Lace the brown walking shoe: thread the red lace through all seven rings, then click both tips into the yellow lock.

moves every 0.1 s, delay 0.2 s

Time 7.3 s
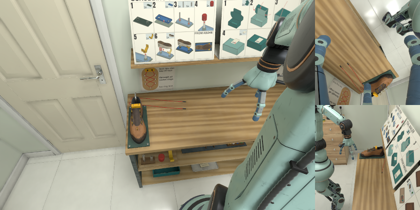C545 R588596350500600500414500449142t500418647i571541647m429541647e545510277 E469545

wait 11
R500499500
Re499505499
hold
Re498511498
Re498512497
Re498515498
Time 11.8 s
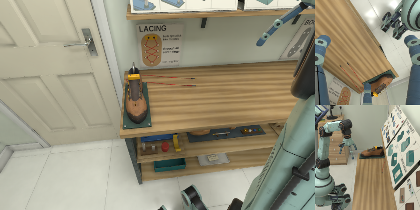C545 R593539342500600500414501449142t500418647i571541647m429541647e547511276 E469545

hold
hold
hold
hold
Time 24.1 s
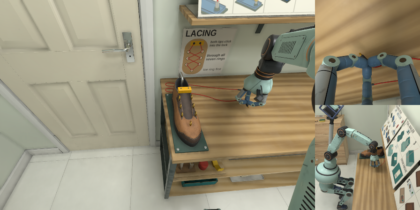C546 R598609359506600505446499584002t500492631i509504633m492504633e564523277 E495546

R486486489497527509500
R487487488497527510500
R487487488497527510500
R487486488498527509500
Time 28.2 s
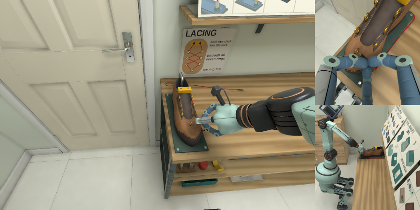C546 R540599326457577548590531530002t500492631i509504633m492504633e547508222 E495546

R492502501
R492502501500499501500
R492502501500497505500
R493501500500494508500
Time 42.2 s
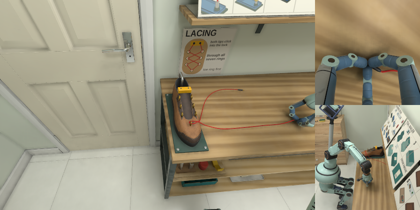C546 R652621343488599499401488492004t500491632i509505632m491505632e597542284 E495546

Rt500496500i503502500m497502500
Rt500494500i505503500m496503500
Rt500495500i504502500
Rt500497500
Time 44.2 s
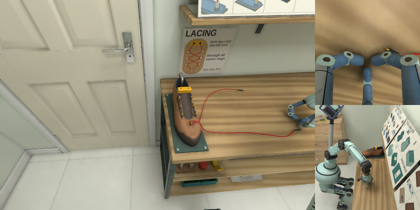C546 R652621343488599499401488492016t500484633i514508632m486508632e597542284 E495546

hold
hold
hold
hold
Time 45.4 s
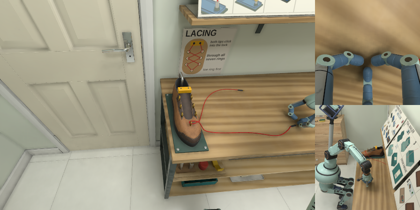C546 R652621343488599499401488492016t500484633i514508632m486508632e597542284 E495546

hold
hold
hold
hold
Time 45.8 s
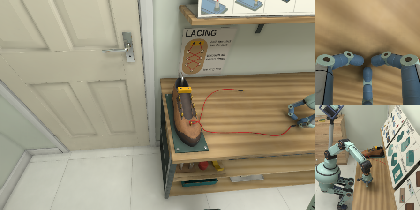C546 R652621343488599499401488492016t500484633i514508632m486508632e597542284 E495546

hold
hold
hold
hold
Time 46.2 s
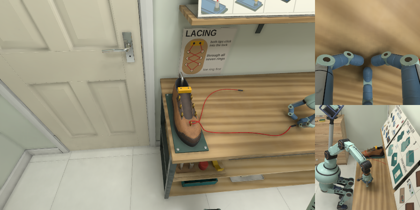C546 R652621343488599499401488492016t500484633i514508632m486508632e597542284 E495546

hold
hold
hold
hold
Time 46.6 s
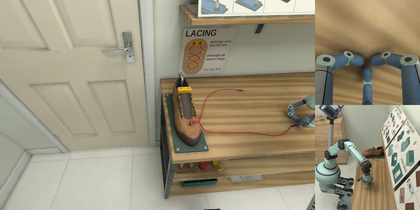C546 R652621343488599499401488492016t500484633i514508632m486508632e597542284 E495546

hold
hold
hold
hold
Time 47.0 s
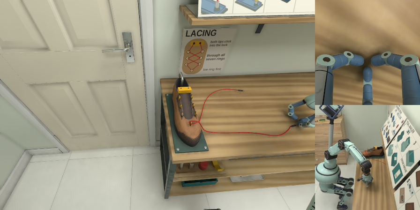C546 R652621343488599499401488492016t500484633i514508632m486508632e597542284 E495546

hold
hold
hold
hold
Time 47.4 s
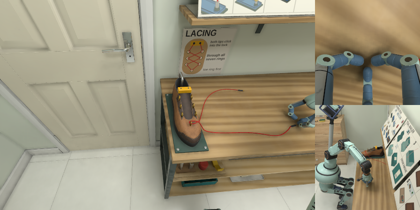C546 R652621343488599499401488492016t500484633i514508632m486508632e597542284 E495546

hold
hold
hold
hold
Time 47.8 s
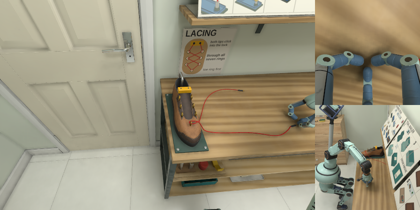C546 R652621343488599499401488492016t500484633i514508632m486508632e597542284 E495546

hold
hold
hold
hold
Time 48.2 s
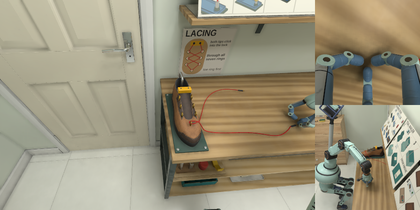C546 R652621343488599499401488492016t500484633i514508632m486508632e597542284 E495546

hold
hold
hold
hold
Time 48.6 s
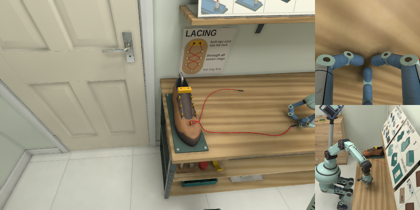C546 R652621343488599499401488492016t500484633i514508632m486508632e597542284 E495546

hold
hold
hold
hold
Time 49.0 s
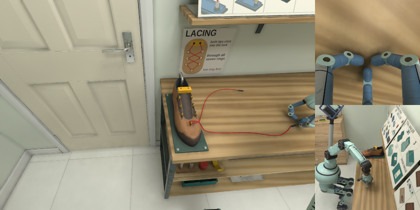C546 R652621343488599499401488492016t500484633i514508632m486508632e597542284 E495546

hold
hold
hold
hold
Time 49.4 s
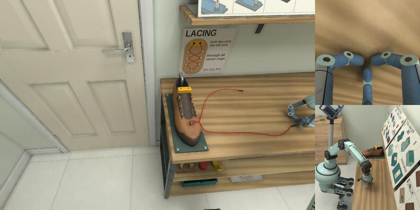C546 R652621343488599499401488492016t500484633i514508632m486508632e597542284 E495546

hold
hold
hold
hold
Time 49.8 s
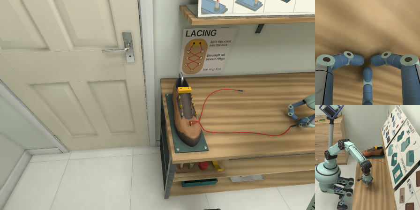C546 R652621343488599499401488492016t500484633i514508632m486508632e597542284 E495546

hold
hold
hold
hold
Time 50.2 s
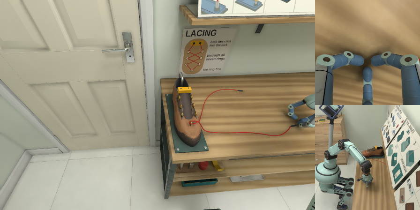C546 R652621343488599499401488492016t500484633i514508632m486508632e597542284 E495546

hold
hold
hold
hold
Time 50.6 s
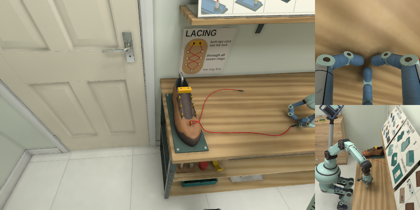C546 R652621343488599499401488492016t500484633i514508632m486508632e597542284 E495546

hold
hold
hold
hold
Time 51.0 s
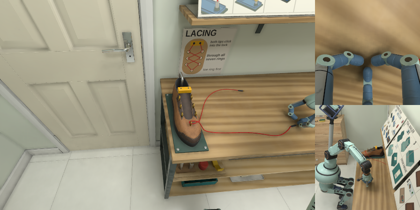C546 R652621343488599499401488492016t500484633i514508632m486508632e597542284 E495546

hold
hold
hold
hold
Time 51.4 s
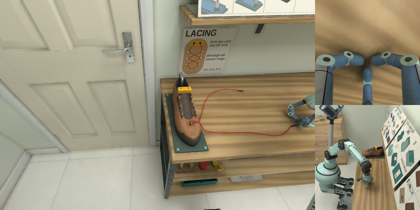C546 R652621343488599499401488492016t500484633i514508632m486508632e597542284 E495546

hold
hold
hold
hold
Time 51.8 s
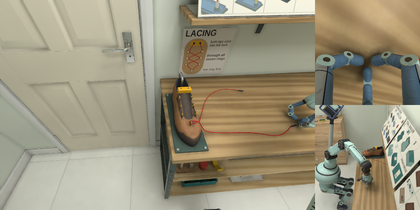C546 R652621343488599499401488492016t500484633i514508632m486508632e597542284 E495546

hold
hold
hold
hold
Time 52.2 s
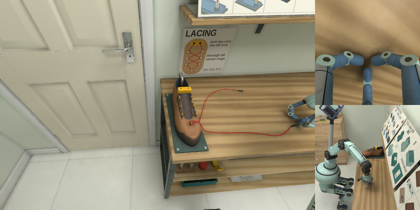C546 R652621343488599499401488492016t500484633i514508632m486508632e597542284 E495546

hold
hold
hold
hold
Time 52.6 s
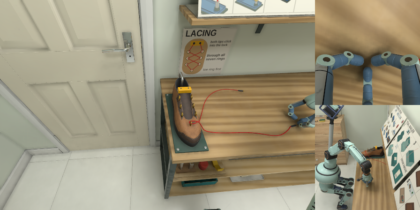C546 R652621343488599499401488492016t500484633i514508632m486508632e597542284 E495546

hold
hold
hold
hold
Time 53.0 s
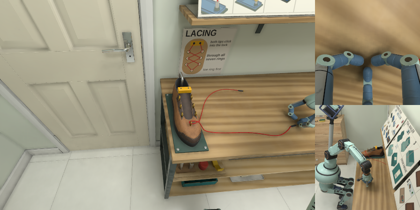C546 R652621343488599499401488492016t500484633i514508632m486508632e597542284 E495546

hold
hold
hold
hold
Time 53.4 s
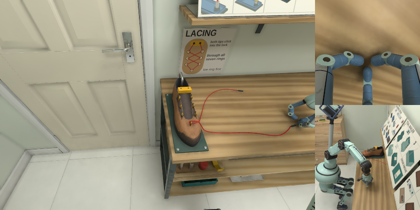C546 R652621343488599499401488492016t500484633i514508632m486508632e597542284 E495546

hold
hold
hold
hold
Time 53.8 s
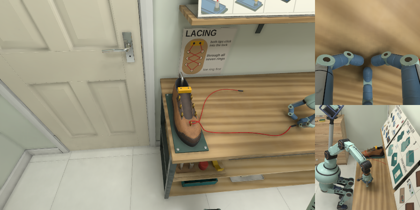C546 R652621343488599499401488492016t500484633i514508632m486508632e597542284 E495546

hold
hold
hold
hold
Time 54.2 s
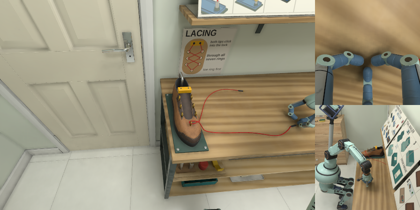C546 R652621343488599499401488492016t500484633i514508632m486508632e597542284 E495546

hold
hold
hold
hold
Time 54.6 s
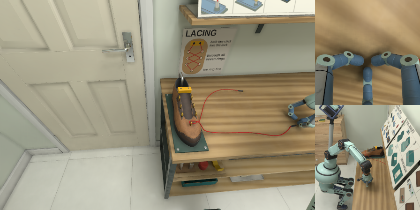C546 R652621343488599499401488492016t500484633i514508632m486508632e597542284 E495546

hold
hold
R500490500
R500479500
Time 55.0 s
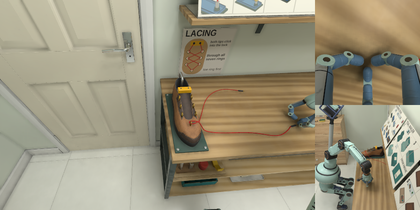C546 R652621343488599499401488492016t500484633i514508632m486508632e597542284 E495546

R500473500
R500475500
R500484500
hold
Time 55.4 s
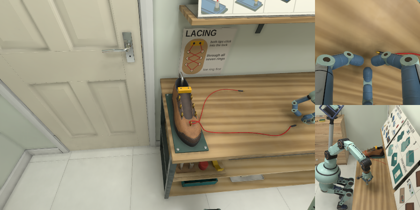C546 R652614343488599499401488492016t500484633i514508632m486508632e597540284 E495546

R500499500
hold
B501500500
B508500499
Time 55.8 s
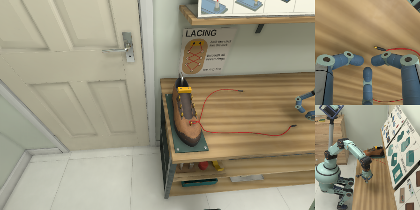C546 R652610343488599499401488492016t500484633i514508632m486508632e597540283 E495546

B518499497
B522498497
B515499498
hold
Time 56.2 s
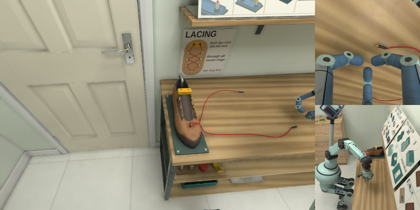C546 R652609343488599499401488492016t500484633i514508632m486508632e597540284 E495546

hold
hold
hold
hold
